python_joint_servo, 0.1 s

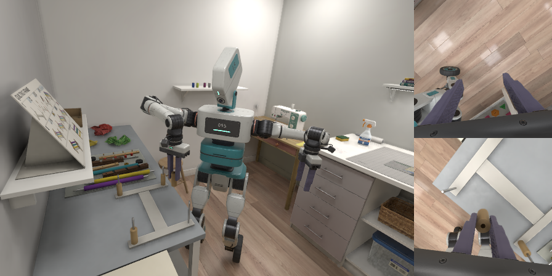R joints 116 26 -108 82 -66 87 63, 511 -137 201, 0 0 -100, -21 -98 0, 25. L joints 123 97 -103 120 -83 109 -50, 300 451 173, 0 0 -100, 97 26 0, 80. Torso joints 323. Base. Camera 1283 189 709, -91 -22 -35, -26 96 7
right.servo_j([2.018, 0.457, -1.889, 1.428, -1.155, 1.527, 1.105])
right.gripper.move(0.025)
left.servo_j([2.154, 1.697, -1.806, 2.101, -1.453, 1.905, -0.880])
left.gripper.move(0.080)
torso.move(0.323)
base.move(0.000, 0.000, 0.000)

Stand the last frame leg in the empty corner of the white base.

right.servo_j([1.987, 0.314, -1.874, 1.297, -1.150, 1.519, 1.163])
right.gripper.move(0.016)
left.servo_j([2.155, 1.698, -1.805, 2.100, -1.452, 1.906, -0.881])
